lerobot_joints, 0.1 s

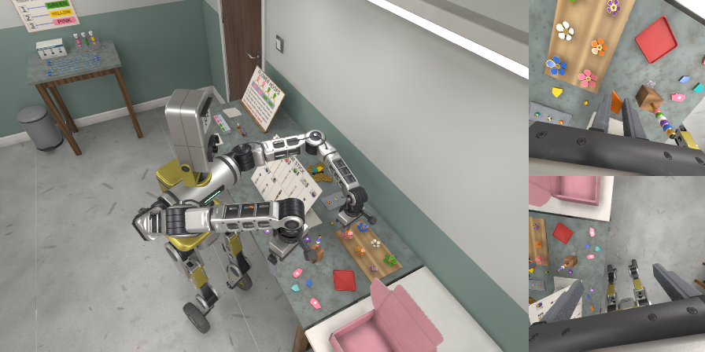R joints 136 -1 -124 48 -36 100 -140, 489 -32 466, 0 0 -100, 0 -100 0, 110. L joints 103 57 -112 82 -81 81 13, 494 364 182, -1 -1 -100, -17 -98 1, 19. Torso joints 468. Base. Camera 751 -415 1296, -46 50 -73, 73 68 0
{"right_j1.pos": 135.7, "right_j2.pos": -0.5, "right_j3.pos": -123.5, "right_j4.pos": 48.4, "right_j5.pos": -36.1, "right_j6.pos": 100.5, "right_j7.pos": -140.1, "right_grip.pos": 100, "left_j1.pos": 103.1, "left_j2.pos": 56.6, "left_j3.pos": -111.6, "left_j4.pos": 82.0, "left_j5.pos": -80.7, "left_j6.pos": 81.0, "left_j7.pos": 13.3, "left_grip.pos": 17, "t1.pos": 467.7, "forward.pos": 0.0, "left.pos": 0.0, "turn_left.pos": 0.0}

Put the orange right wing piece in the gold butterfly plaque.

{"right_j1.pos": 135.7, "right_j2.pos": -0.4, "right_j3.pos": -123.5, "right_j4.pos": 48.7, "right_j5.pos": -36.1, "right_j6.pos": 100.3, "right_j7.pos": -140.0, "right_grip.pos": 100, "left_j1.pos": 101.0, "left_j2.pos": 62.0, "left_j3.pos": -113.0, "left_j4.pos": 80.0, "left_j5.pos": -82.4, "left_j6.pos": 78.0, "left_j7.pos": 5.0, "left_grip.pos": 12, "t1.pos": 468.6, "forward.pos": -0.2, "left.pos": 0.0, "turn_left.pos": 0.0}
